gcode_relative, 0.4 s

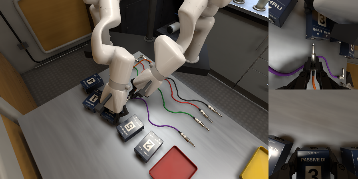R 708 -63 33, 47 -18 -86, -35 -94 0, 65. L 573 16 40, 28 -60 -75, -30 -79 53, 12. Camera 991 103 632, -59 -12 -80, -21 98 1

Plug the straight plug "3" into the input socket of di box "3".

T1 G91 G1 X0.0 Y0.0 Z0.0 A0.0 B0.0 C0.0 S49.5
T2 G91 G1 X4.3 Y-2.6 Z-0.1 A0.0 B0.0 C0.0 S1.0
